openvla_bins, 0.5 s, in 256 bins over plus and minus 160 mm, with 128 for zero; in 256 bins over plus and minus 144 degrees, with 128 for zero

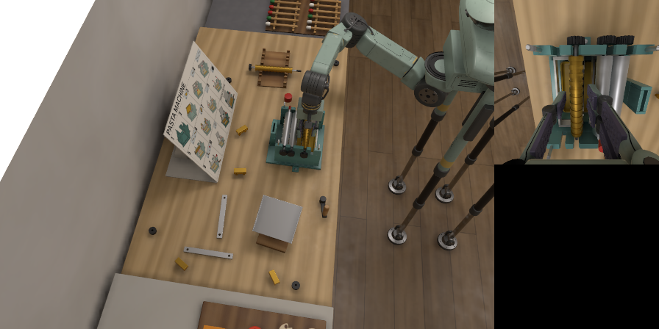R 211 -119 1582, 2 53 85, -98 -14 11, 36. Base. Camera 1387, -2 -53 -85

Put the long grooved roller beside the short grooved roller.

110 55 116 128 137 142 76 128 128 128
